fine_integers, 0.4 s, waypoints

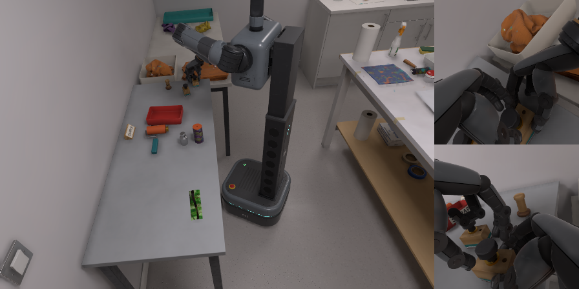R 538 -152 908, -50 65 -57, 79 61 0, 34, tips 17 16 124, 25 67 125, 6 67 124, -14 43 56. L 524 -141 951, -1 -1 -100, -98 -19 1, 41, tips 17 -18 123, 26 -76 125, 6 -75 124, -13 -40 66. Base. Camera -394 1221 1873, 36 -62 -69, -89 -45 -6
53819,-15170,90841,-9892,-19955,-5122,3382,1659,1642,12369,2530,6665,12481,560,6682,12422,-1357,4294,5610,52443,-14060,95074,24120,-19976,-18,4121,1684,-1785,12322,2616,-7583,12492,560,-7530,12449,-1313,-4038,6623,0,0,0

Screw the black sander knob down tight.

53757,-15203,90526,-9885,-19954,-5134,1908,1834,4746,11567,2440,5070,11986,560,5398,11927,-1338,4305,5613,52399,-14276,94901,28969,-11954,-30,4133,1694,-1794,12324,2581,-7581,12493,560,-7534,12445,-1327,-4069,6592,-2,0,2
